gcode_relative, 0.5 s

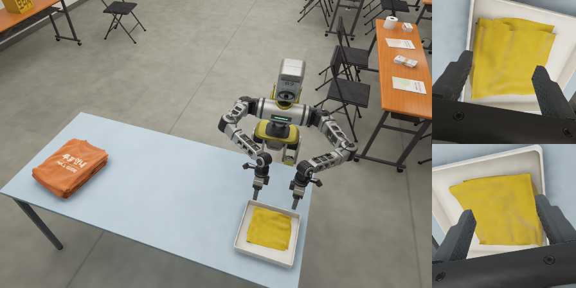R 568 -53 177, 24 -2 -97, -97 7 -24, 70. L 574 139 182, 24 -1 -97, 97 -7 24, 70. Base. Camera 1451 -42 1430, -67 -17 -72, -26 97 1

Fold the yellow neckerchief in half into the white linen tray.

T1 G91 G1 X-36.1 Y-75.0 Z10.5 A0.3 B1.0 C0.1 S88.7
T2 G91 G1 X-46.3 Y48.9 Z19.9 A0.0 B0.8 C0.1 S88.7
